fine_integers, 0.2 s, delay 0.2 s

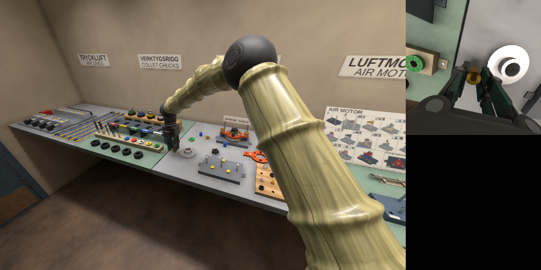R 818 141 52, 0 0 -100, -39 -92 1, 25. Base. Head -2 31. Camera 141 -4 535, 86 -4 -51, -4 -100 0
81824,14147,5167,30758,-6170,-57,2506,0,0,0,-422,5377

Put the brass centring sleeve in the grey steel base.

77633,6488,8967,30755,-6171,-41,2039,2,0,0,-402,5377
